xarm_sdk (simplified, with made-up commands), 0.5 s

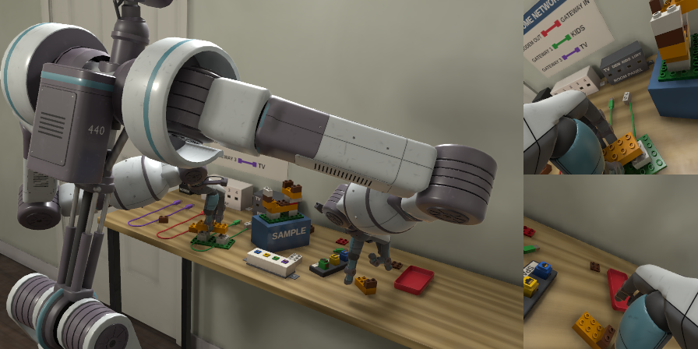R 569 -370 842, 4 -4 -100, 92 -40 5, 84, tips 21 -13 152, 22 129 153, 8 54 93. L 538 151 848, 2 0 -100, -95 -32 -1, 27, tips 23 -35 153, 30 -82 154, 6 -82 154. Base. Camera -745 -894 1547, 79 53 -31, 57 -82 5
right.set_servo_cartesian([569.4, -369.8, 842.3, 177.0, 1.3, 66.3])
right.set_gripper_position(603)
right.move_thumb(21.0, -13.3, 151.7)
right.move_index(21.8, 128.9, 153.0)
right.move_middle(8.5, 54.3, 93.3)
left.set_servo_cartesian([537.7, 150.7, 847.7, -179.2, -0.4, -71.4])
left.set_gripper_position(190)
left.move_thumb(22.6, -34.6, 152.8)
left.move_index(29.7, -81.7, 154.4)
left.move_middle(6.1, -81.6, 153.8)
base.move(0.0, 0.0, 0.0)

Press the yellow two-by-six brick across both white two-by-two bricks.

right.move_thumb(21.0, -13.5, 151.7)
right.move_index(21.6, 128.4, 153.2)
right.move_middle(8.4, 54.2, 93.9)
left.set_servo_cartesian([538.7, 148.5, 842.7, -179.3, -1.1, -72.4])
left.set_gripper_position(85)
left.move_thumb(22.7, -46.6, 149.8)
left.move_index(30.0, -72.9, 152.2)
left.move_middle(6.0, -77.9, 152.7)
base.move(0.2, 0.1, 0.0)
